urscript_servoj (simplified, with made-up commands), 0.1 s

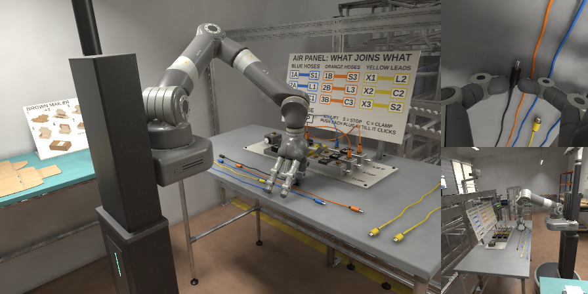R joints -34 62 -64 125 -87 -63 -70, 456 -146 12, -2 0 -100, -99 -14 2, 10, tips 0 -19 156, 30 123 159, 0 14 157, -30 122 159. Torso joints 809. Base. Camera -375 -801 521, 58 75 -32, 77 -63 -8
servoj([-0.5922, 1.0760, -1.1144, 2.1774, -1.5108, -1.1055, -1.2184])
rq_move(238)
set_thumb([0.000, -0.019, 0.156])
set_index([0.030, 0.123, 0.159])
set_middle([0.000, 0.014, 0.157])
set_ring([-0.030, 0.122, 0.159])
set_torso([0.809])
set_base([0.000, 0.000, 0.0000])

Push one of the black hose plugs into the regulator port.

servoj([-0.5896, 1.0808, -1.1068, 2.1710, -1.5048, -1.0998, -1.2183])
rq_move(233)
set_thumb([0.000, -0.020, 0.158])
set_index([0.030, 0.125, 0.157])
set_middle([0.000, 0.017, 0.160])
set_ring([-0.030, 0.124, 0.157])
